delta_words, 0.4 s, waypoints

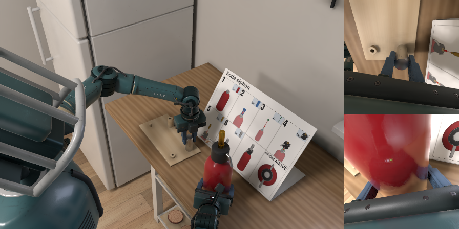R 146 1010 756, 26 32 91, 96 0 -27, 91. L 60 1013 973, 0 100 -1, 94 0 33, 28. Base. Camera 1075, 0 67 74, 100 0 0

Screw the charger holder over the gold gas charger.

R right 0 tipaway 0 close 11 L up 8 tipaway 0 close 11 B500500500
